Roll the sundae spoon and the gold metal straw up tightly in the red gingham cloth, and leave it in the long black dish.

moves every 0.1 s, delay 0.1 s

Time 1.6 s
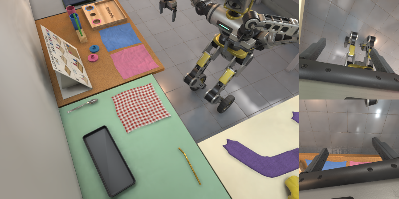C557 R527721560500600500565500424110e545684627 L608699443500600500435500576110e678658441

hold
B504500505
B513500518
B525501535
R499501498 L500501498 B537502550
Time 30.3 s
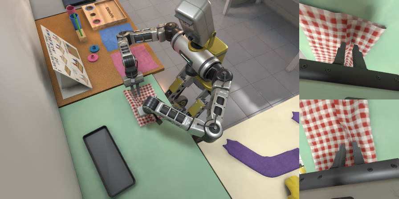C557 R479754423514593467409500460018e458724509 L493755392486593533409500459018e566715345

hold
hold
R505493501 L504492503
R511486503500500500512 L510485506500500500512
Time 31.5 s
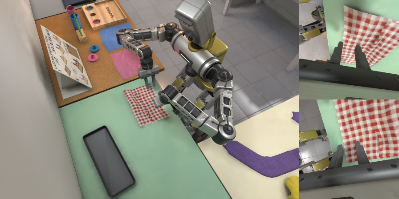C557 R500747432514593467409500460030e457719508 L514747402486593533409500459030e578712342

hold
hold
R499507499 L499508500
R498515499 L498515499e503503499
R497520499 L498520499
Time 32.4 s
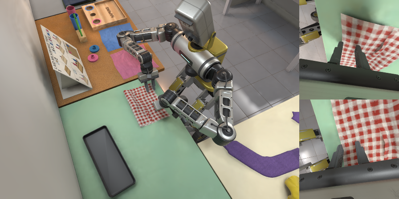C557 R500757431515593467409500459030e458725510 L513757402486593533409501459030e579715342

R498503499500500500495 L498502499500500501493
R497502499 L498502498
R497502499501500500495 L497502498500500500494
R497502499 L497502498
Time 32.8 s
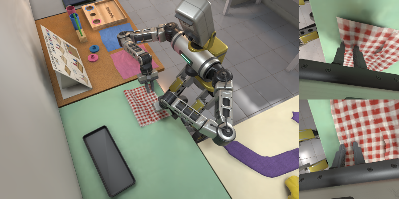C557 R499758431515593467409500459020e458726510 L512758401485593533408500460020e579716342

R497502499500500500495 L497502499500500499496
R496502499 L497502499
R496502499501500500497 L497502498499500500497
R497502499 L497502498
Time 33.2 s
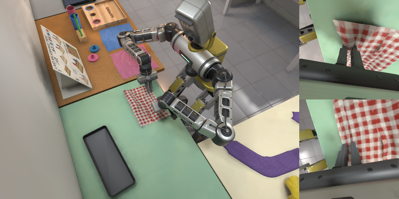C557 R498758430515593467409500459009e458726511 L511758401486593533409500460010e578716342

R497502499500500500495 L497502499
R497502499 L497502499
R497502499 L497502498
hold
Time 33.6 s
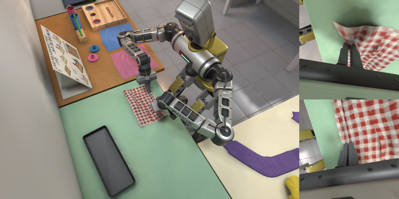C557 R497758430515593467409500459002e458726511 L510758401485593533408500460007e577716342

hold
hold
R496493498 L496493498
R491483496 L491483496
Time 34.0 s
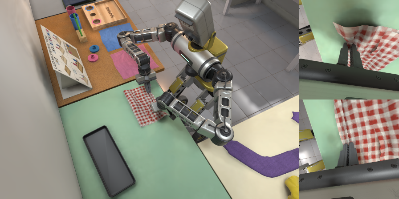C557 R496758430515593467409500459002e458726511 L510758400486593533408500460007e577716342

R484472493 L484471493
R478466490 L478466490
R469469487 L469469485
R462476485 L463476482
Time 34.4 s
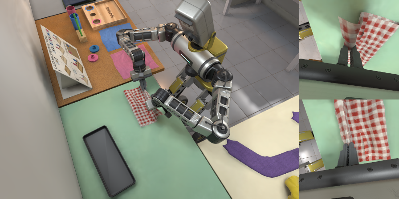C557 R488746426515593467409500459002e457720508 L502746396486593533408500460007e572712343

R459487484 L459487481
R459497484 L460497481500499500500
R461508485 L462508482e476499511
R464516486 L465516483e479501511
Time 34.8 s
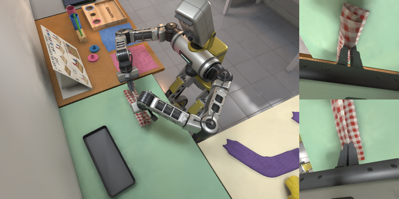C557 R471741419516593467409501459002e457717504 L485741389486593533409501459007e560709348

R469521488 L470521485
R473522490501501501500 L474521486
R478519493 L480519488
R483519495500500501515 L484519490499500500509
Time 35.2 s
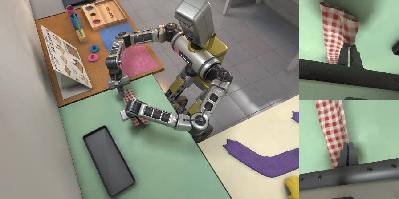C557 R459749413515593467409501459002e457719500 L472749383486593533409501459007e551711352

R485516496 L487516491
R488512495500500500512 L488512494
R491506496 L491507496
R493503497 L493503497
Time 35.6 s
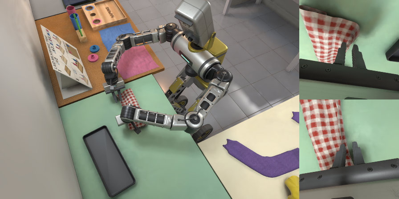C557 R453755411515593467409500459018e458721498 L466755380486593533409501459016e546713356

hold
hold
L500500500
hold
R500498500500500500507 L500498500500500500508
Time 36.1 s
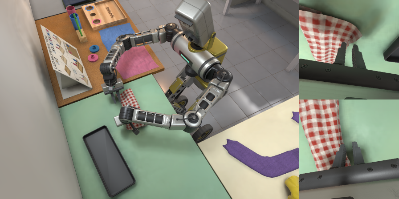C557 R451755411515593467409500459018e458721497 L465755379486593533409500459016e544713357

R501488502 L502489500501500501500
R503479505498500499540 L506480499503500501540
R509480513492500497537 L516480498508500503538
R514487520487500494500 L526486497513500506500
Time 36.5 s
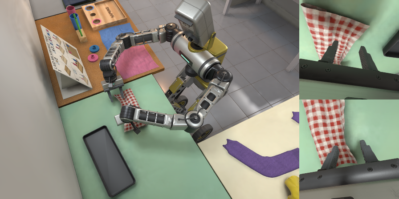C557 R452751412515593466409500459053e458720498 L466751379485593534409500459053e546712356

R518492524484500493500 L531492497516500507500
R519494525483500492500 L531494497517500507500
R519495525484500492500 L530495497516500507500
R517496522485500493500 L528496497515500506500
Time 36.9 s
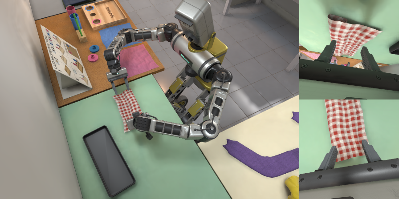C557 R460746423525579444409500460062e458726518 L480746378475579556409500459062e562717347

R513497517488500495500 L522497497512500505500
R509498512492500496500 L515497498509500504500
R505499507 L508499499
hold
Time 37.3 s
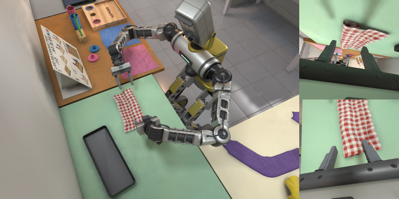C557 R465744430530568432408500460062e463731533 L489744377469567567409500459062e575723343

R500500500
hold
R500501499 L500501500
R500508498499500500500e501499501 L499507502
R501515497e502503501 L498515504501501500500
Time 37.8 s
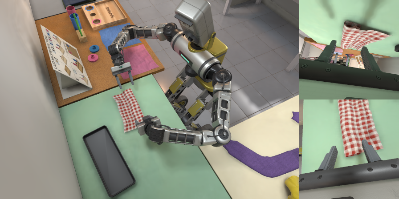C557 R465745430530567432408500460062e463731534 L489745377469567567409500459062e576723343

R501522497 L497522505
R501525496 L497525503500500500500
R500522498 L498521502
R500516499500500500488 L500516501500500500488
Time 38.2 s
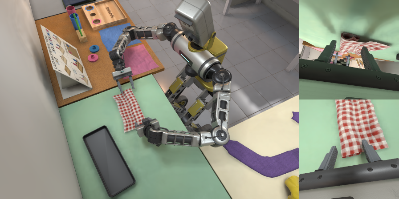C557 R466754428530567432409500460062e464734534 L488754378470567568409500460062e576726344

R501508500 L501509501
R502502501500500500488 L501503500500500500485
L502500500
R501500501501500500490 L502500501500500500490
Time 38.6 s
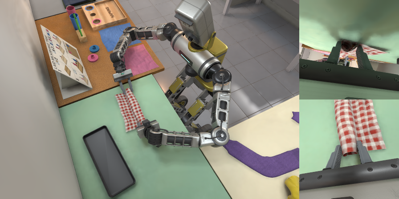C557 R466757429530567432408500460038e465735535 L488757379470567568408500460038e576728344

R502500501501500500490 L502500501500500500490
R502500500500500500490 L502500501500500500490
R501500500500500500490 L501500501500500499490
R501500501500500500496 L501500500500500499496
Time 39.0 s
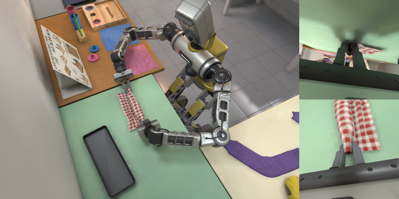C557 R467757429530567432408500460018e465735535 L489757379470567568409500460018e577728344

hold
hold
hold
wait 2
R500500500500500500493 L500500500500500500493
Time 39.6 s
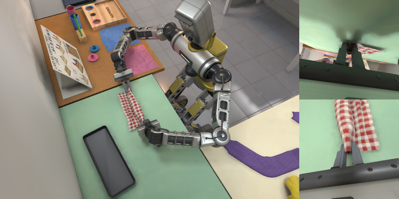C557 R467757429530567432408500460014e465735535 L489757379470567568408501460014e577728344

R499500499500500500493 L499500500500500500493
hold
R499499499500499500495 L498500499
R499499500 L498499499
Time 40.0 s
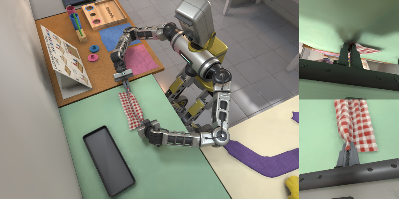C557 R466757429530567432408500460005e465735535 L489757379470567568408501460007e577728344

R498498499 L498498499
R498490500 L499490500
R499480500 L500480500
R500470500 L500470500
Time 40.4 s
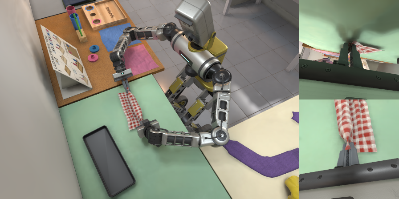C557 R466755429530567432409500459003e464735534 L488755379470567568409501460007e576727344

R500464499 L499464500
R499461499 L499461500
R499463500 L499463500
R500470500 L499470500
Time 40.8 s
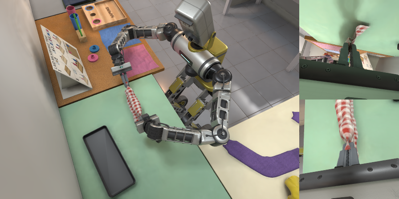C557 R466741428530567432409500459003e462729532 L488741379470567568408501460007e574722343

R500479500 L500479500
R500489500 L500489499
hold
hold
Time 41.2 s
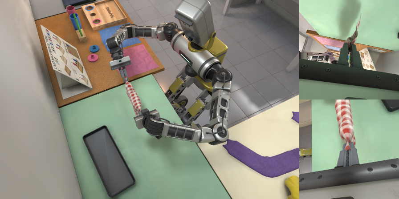C557 R466731428530567433409500459003e460726529 L488731379470567568408501460007e572718344

hold
hold
hold
hold
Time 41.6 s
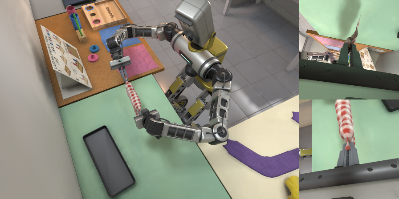C557 R466731428530567432409500459003e460726529 L488731378470567568408501460007e572718344

hold
hold
hold
hold
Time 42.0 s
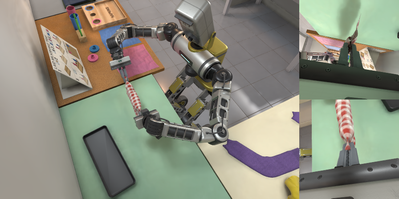C557 R466731428530567432409500459003e460726529 L488731378470567568408501460007e572718344

hold
hold
hold
hold
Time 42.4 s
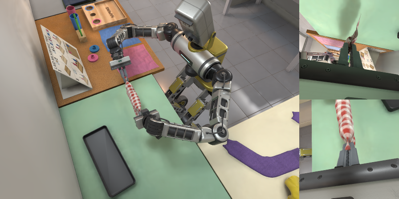C557 R466731428530567432409500459003e460726529 L488731378470567568408501460007e572718344

hold
R498499488500504500500 L500499490499495500500e508496498
R496499476501508500500 L499499478499489500500e513493496
R495498465502510501500e493493471 L499499466499486500500e515494495
